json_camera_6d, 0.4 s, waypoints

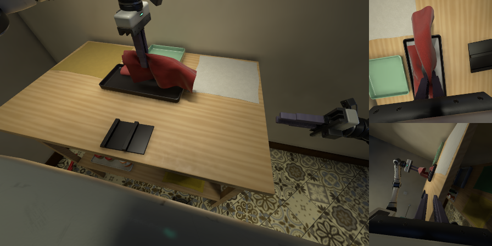R 336 -17 489, -96 -15 22, 14 41 90, 18. L -147 -226 531, 0 58 81, -23 79 -57, 10. Base. Head 14 54. Camera 422, 0 -58 -81
{"right": {"position": [0.336, -0.017, 0.489], "rotation": [0.224, -0.899, 0.378, 0.138, 0.413, 0.900], "gripper": 0.018}, "left": {"position": [-0.147, -0.226, 0.531], "rotation": [0.973, 0.188, -0.137, -0.233, 0.790, -0.567], "gripper": 0.010}, "base": [0.000, 0.000, 0.000], "head": [0.251, 0.948]}

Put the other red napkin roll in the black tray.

{"right": {"position": [0.336, -0.017, 0.489], "rotation": [0.224, -0.899, 0.378, 0.138, 0.413, 0.900], "gripper": 0.018}, "left": {"position": [-0.220, -0.254, 0.563], "rotation": [0.973, 0.188, -0.136, -0.232, 0.791, -0.567], "gripper": 0.006}, "base": [0.000, 0.000, 0.000], "head": [0.251, 0.948]}
